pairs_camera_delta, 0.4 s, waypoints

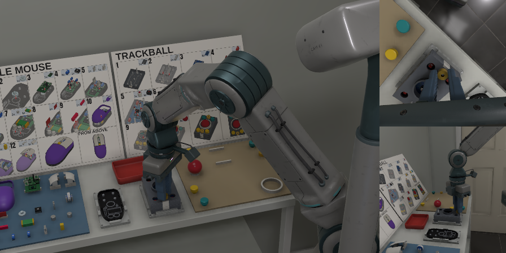R -63 162 1563, 2 85 53, -46 48 -75, 17. Camera 1857, -2 -84 -54

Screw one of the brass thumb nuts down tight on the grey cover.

position x=+0 y=+1 z=+0 rotation rx=+0.1 ry=+3.9 rz=+2.4 grip=-17
